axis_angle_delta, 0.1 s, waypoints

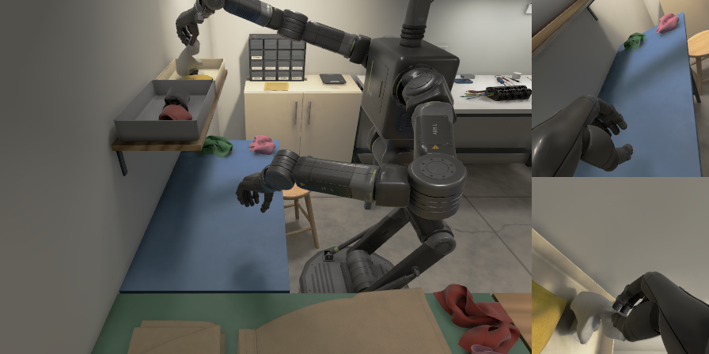R 705 -273 1286, 6 -43 -90, 97 -19 16, 1, tips 16 41 122, 21 57 125, 4 58 125, -12 53 122, -28 55 110. L 445 295 962, 6 -8 -99, -58 81 -10, 23, tips 15 -28 124, 21 -66 126, 4 -66 125, -13 -66 122, -27 -69 109. Base. Camera 431 1033 1538, -1 -84 -55, -100 1 0

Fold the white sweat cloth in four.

right position: -0.9 -0.2 7.1; rotation: 0.62 -0.57 0.54 13.1; gripper: 0.0; thumb: 0.1 0.8 -0.3; index: 0.0 -0.5 -0.2; middle: 0.0 -0.3 -0.1; ring: 0.0 0.0 0.0; little: 0.0 0.1 0.0
left position: -0.1 -0.2 0.1; rotation: -0.66 0.75 0.00 0.5; gripper: 2.3; thumb: 0.0 -0.1 0.0; index: 0.0 0.0 0.0; middle: 0.0 0.1 0.0; ring: 0.0 0.0 0.0; little: 0.0 0.2 0.0
base: 0.0 0.0 0.0
